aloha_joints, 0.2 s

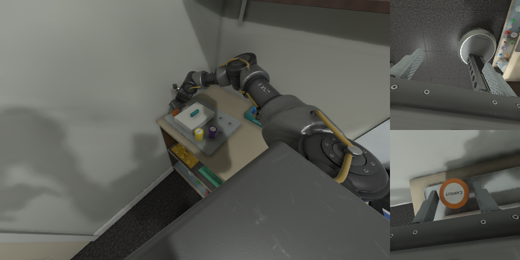R joints 89 34 -116 72 -34 -10 -62, 736 -307 68, 55 11 -83, 19 -98 0, 64. L joints 164 -14 128 139 27 38 148, 305 391 368, 0 0 -100, 0 -100 0, 110. Torso joints 791. Base. Head -34 50. Camera 114 -44 633, 53 -36 -77, -56 -83 0
[2.857, -0.241, 2.233, 2.421, 0.480, 0.670, 2.578, 1.00, 1.549, 0.594, -2.029, 1.258, -0.592, -0.168, -1.081, 0.58, 0.791, 0.000, 0.000, 0.000, -0.598, 0.872]

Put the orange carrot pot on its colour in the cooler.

[2.857, -0.241, 2.233, 2.421, 0.480, 0.670, 2.579, 1.00, 1.548, 0.593, -2.029, 1.257, -0.592, -0.167, -1.081, 0.41, 0.791, 0.000, 0.000, 0.000, -0.597, 0.872]
